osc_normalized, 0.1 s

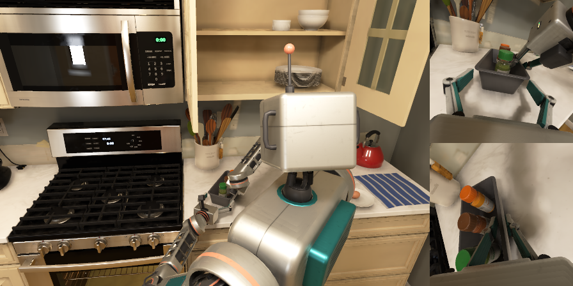R 487 -405 48, 39 -58 -72, -92 -23 -31, 23. L 514 -290 48, 24 -96 -12, -97 -24 0, 134. Camera -154 586 875, 56 -71 -43, -78 -63 1

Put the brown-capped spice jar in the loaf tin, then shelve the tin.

[0.002, -0.004, 0.003, -0.027, -0.008, -0.014, 0.69, 0.004, -0.012, 0.000, 0.000, 0.000, 0.000, -0.86]
